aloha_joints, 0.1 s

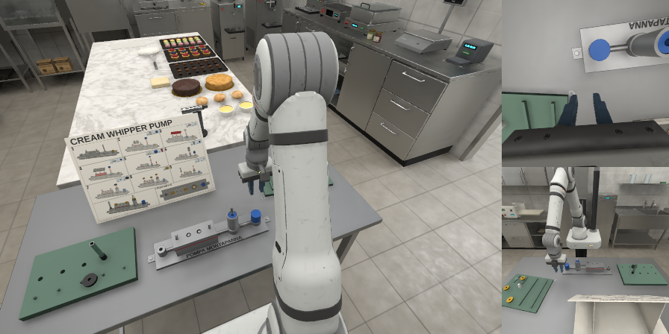R joints 13 28 117 0 36 -11, 514 -105 83, 0 0 -100, 3 100 0, 26. Torso joints 578. Base. Camera 1 119 715, 68 -27 -68, -37 -93 0
[0.228, 0.485, 2.034, -0.003, 0.625, -0.192, 0.24, 0.578, 0.000, 0.000, 0.000]

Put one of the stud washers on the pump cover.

[0.236, 0.498, 2.026, -0.003, 0.620, -0.035, 0.24, 0.578, 0.000, 0.000, 0.000]
